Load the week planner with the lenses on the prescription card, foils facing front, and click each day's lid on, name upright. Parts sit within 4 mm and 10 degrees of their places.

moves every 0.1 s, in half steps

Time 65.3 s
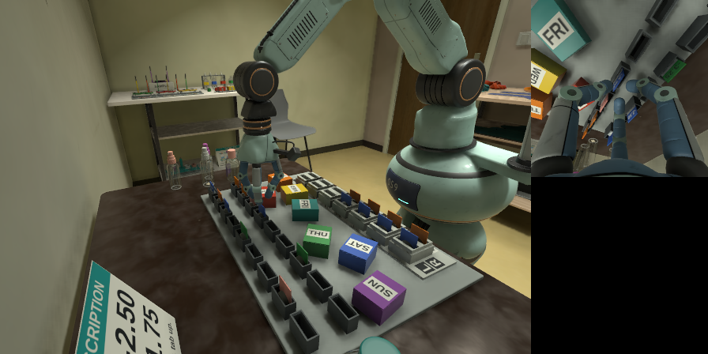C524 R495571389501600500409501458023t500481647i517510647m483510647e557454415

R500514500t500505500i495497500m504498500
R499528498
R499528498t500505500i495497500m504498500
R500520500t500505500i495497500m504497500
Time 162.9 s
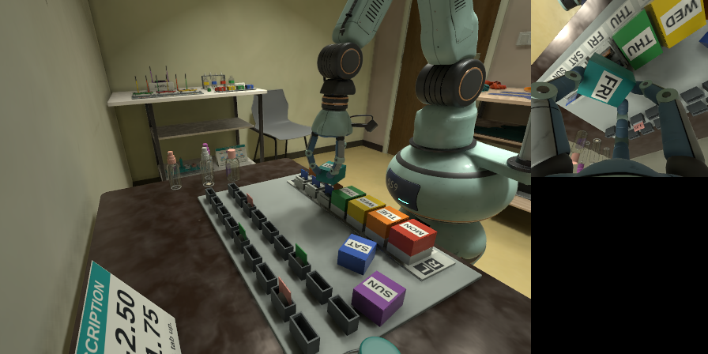C524 R538564408496600498428496431053t500442647i517515648m484516648e587430428

R506510508497572499500
R504510504497552499500
R501508502498528501500
hold
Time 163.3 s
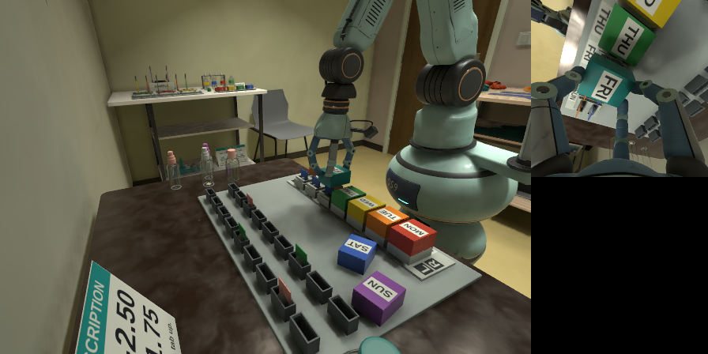C524 R539565409495600498409495458053t500442647i517515648m484516648e586430428

hold
hold
R500518500
R498534501501500497500
R498534501
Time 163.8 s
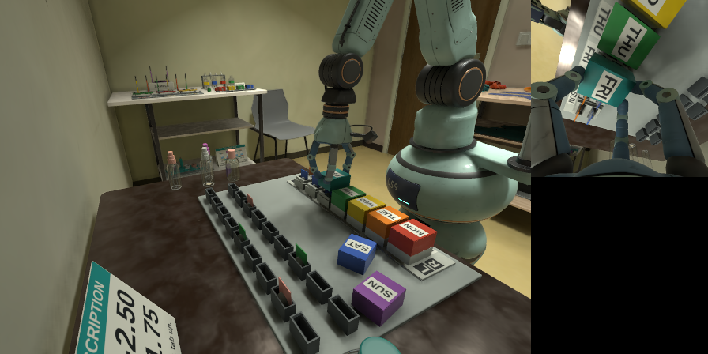C524 R539569409496600498409496458053t500442647i517515648m484516648e583432427

R500524500
R502520499
R500520500
R498520501
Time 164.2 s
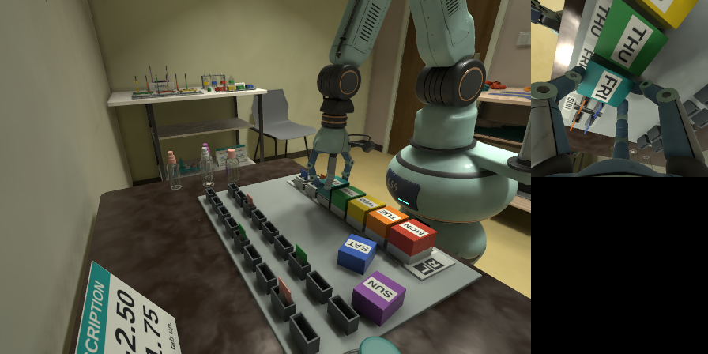C524 R539574409496600499409496458053t500442647i517515648m484516648e578435425

R500520500
R500520500
R500524500
R502518499
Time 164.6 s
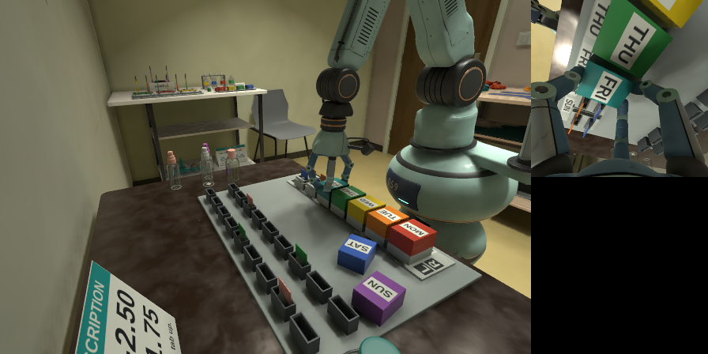C524 R538576409497600499409497458052t500442647i516515647m484515647e577436424

R502510499
R500502500
R500496500
R502496499499502503500
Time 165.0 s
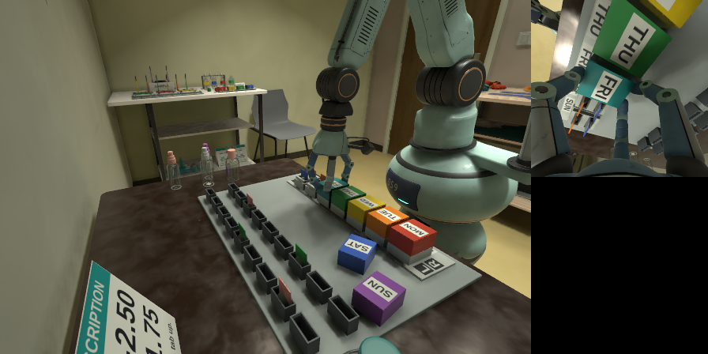C524 R538575409497600499409497458053t500442647i516515647m484516647e577435425

hold
hold
R500498500t500525498i500496499m500496499
Rt500509500i500498500m500498500
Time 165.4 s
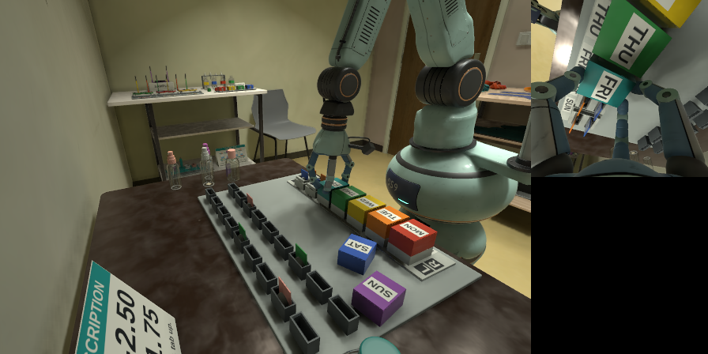C524 R539575409496600499409496458054t500442647i517516648m484516648e578435425

R499490498t500499500i501500500m499500500
R500480496500500500500t500495500i502499500m497499500
R499468476500496500500t500494500i504500500m495500500
R498462452502492499500t500484499i526511498m474511498
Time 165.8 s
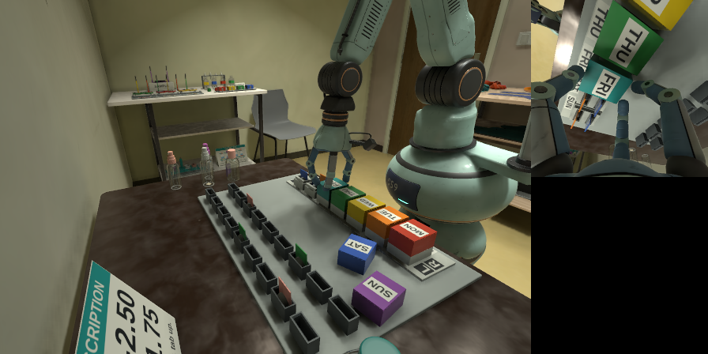C524 R538571407496600498410495457060t500438647i519517648m481518648e581433425

R498476425501486497500t500482500i537516498m463516498
R496494403501480497500t500490500i530513498m469513498
R496500394501476497500t500499500m483506499
R496500394501476497500t500505500i506502500
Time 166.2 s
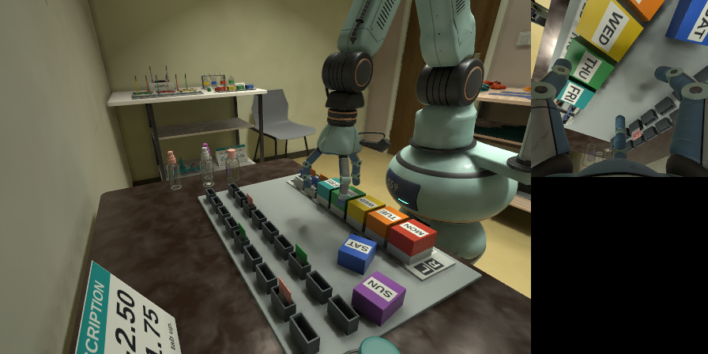C524 R538568391497600500415497447117t500423647i552531647m448532647e581435417

R496500394499476498500t500507500i502500500
R496502394499476498500t500509500
R496502394499476498500t500509500
R495500397499476498500
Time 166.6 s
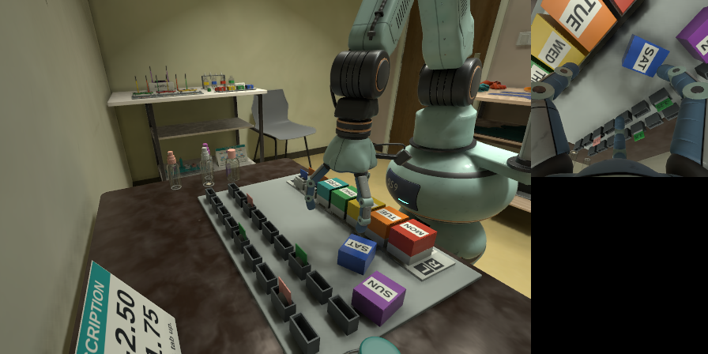C524 R537568367499600500426499432114t500432647i555532647m445532647e578441406

R496504408499478498500
R499508422499484498500
R500506455499492498500
R499502485
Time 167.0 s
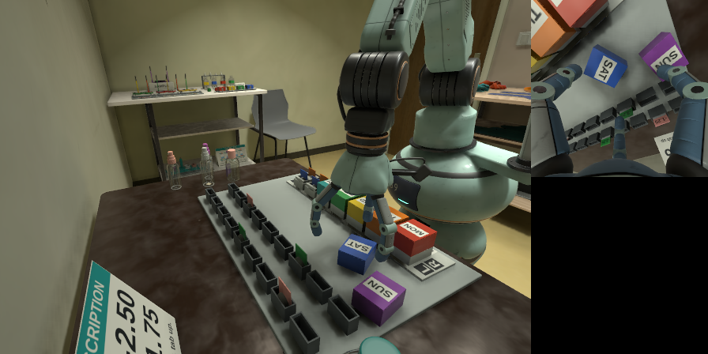C524 R537569348500600501437501422112t500436647i555532647m445532647e576446397

hold
hold
hold
hold
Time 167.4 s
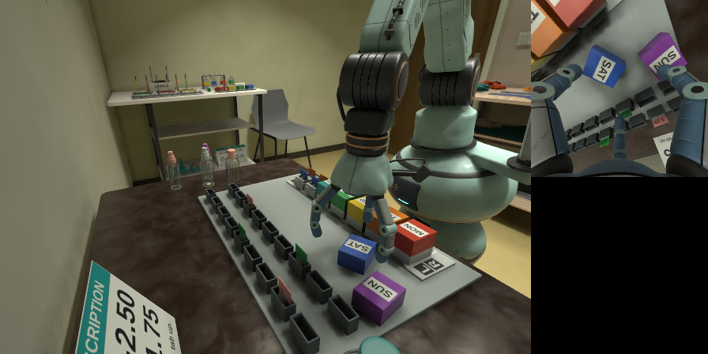C524 R537569348501600500437501422112t500436647i555532647m445532647e576446397

Rt500490500i481489500m517490500
Ri484491502m517490501
Rt500492500i486491502m515491502
Ri488493501m512493501
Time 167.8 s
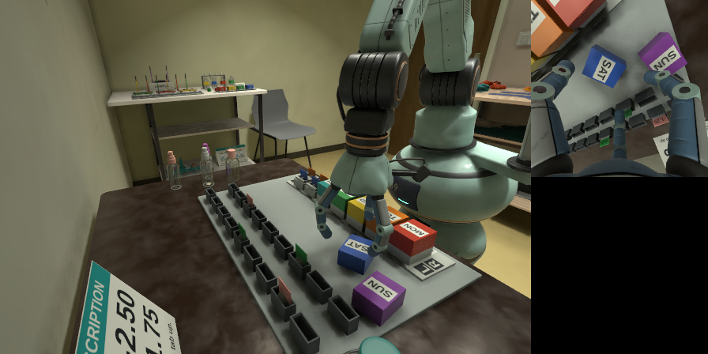C524 R537569348501600500437500422093t500426647i539522648m461522648e576446397

Rt500498499i487492500m512493500
Rt500498499i487492499m513492499
Rt500497500i487492499m513492499
Ri488493498m512493498
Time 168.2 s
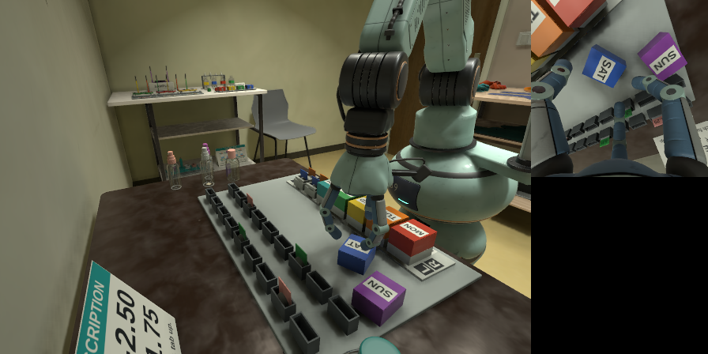C524 R537569348501600500437500422073t500424646i525514648m475515648e576446397

Rm509495499
hold
hold
hold
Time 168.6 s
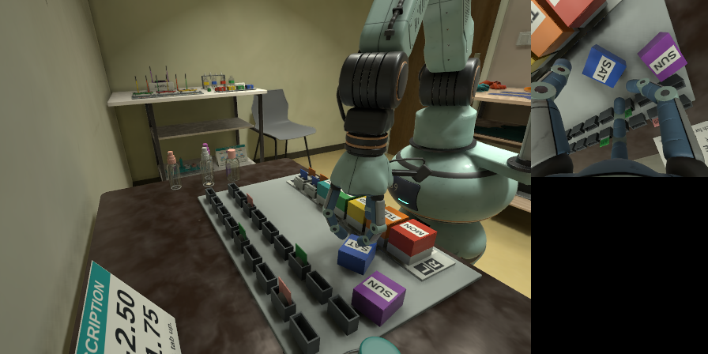C524 R537569348500600500437500422062t500423647i517509646m483510647e576446397

R498526501500498500500
R498552501
R500554500
R499540498
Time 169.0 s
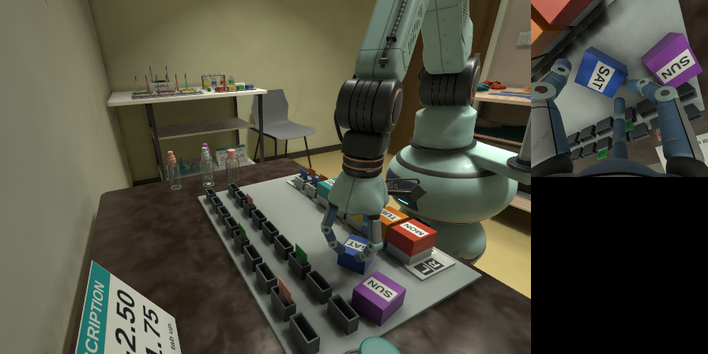C524 R537578348501600500438501422061t500423647i517509646m484510647e573451393

R500526500
R500518500
R500510500
hold
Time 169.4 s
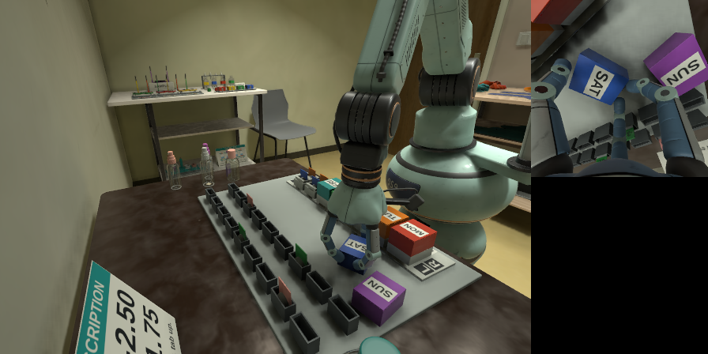C524 R536582348501600500438501422061t500423647i517509646m484510647e572453392

hold
Rt500510500
Rt500520502
Rt500520502
Rt500523500
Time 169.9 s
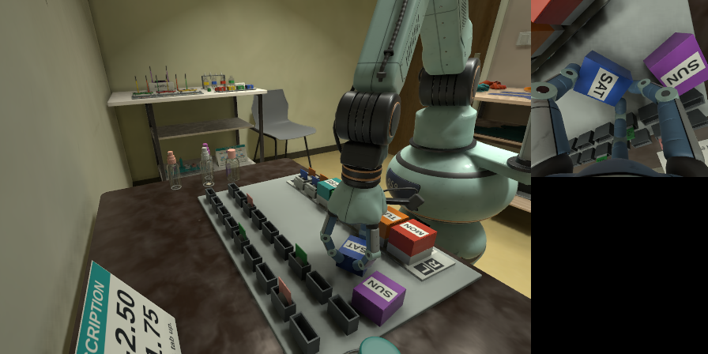C524 R536582348501600500438500422054t500435648i517511647m484512647e572453392

Rt500527499i500497500m499497499
Rt500531498i500493500m499493499
Rt500533496i500487498m499486497
Rt500533496i498482497m501482496
R500502500t500533495i496480495m505480494
hold
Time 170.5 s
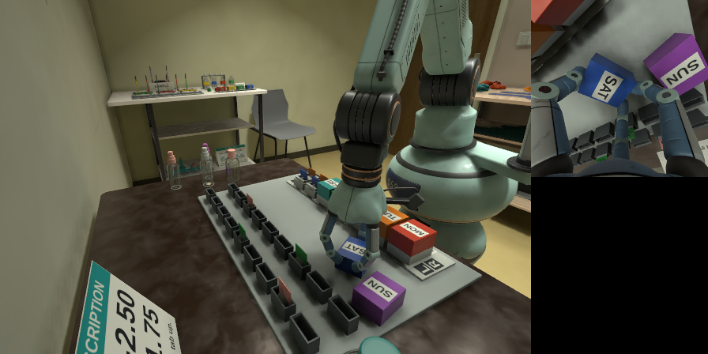C524 R537582348501600500438500422053t500443648i516516648m483516647e572453392

hold
R500470500
R500438500
R500418509
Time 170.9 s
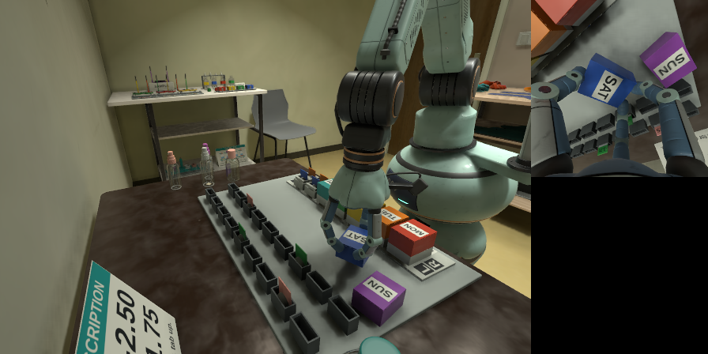C524 R536575348500600500438500422053t500443648i516516648m483516647e574449395

R500418522500502500500
R498444555501508502500
R496476585501514502500
R493494598500516500500
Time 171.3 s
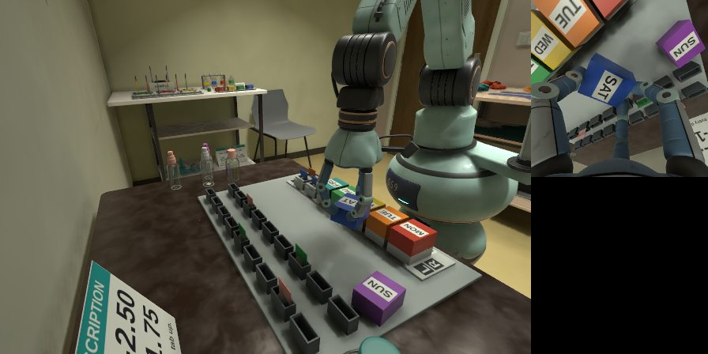C524 R536563359499600500433499426053t500443648i516516648m483516647e579440405

R494500599498518501500
R495500601499518503500
R495500601501518502500
R494500599501520502500
